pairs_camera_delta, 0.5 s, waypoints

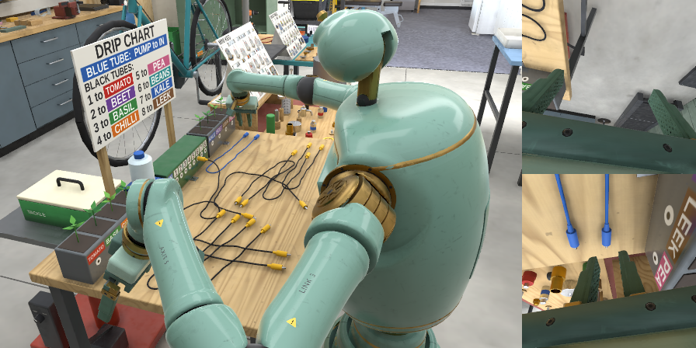R -61 -199 1641, 10 60 79, -98 -9 19, 26. L -232 197 731, -39 73 57, -31 48 -82, 110. Base. Camera 692, -2 -87 -49

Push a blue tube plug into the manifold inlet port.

R: position x=+0 y=+31 z=+17 rotation rx=+0.0 ry=-0.4 rz=-0.2 | L: position x=+0 y=+0 z=+0 | base forward=+0 left=+0 turn_left=+0.0
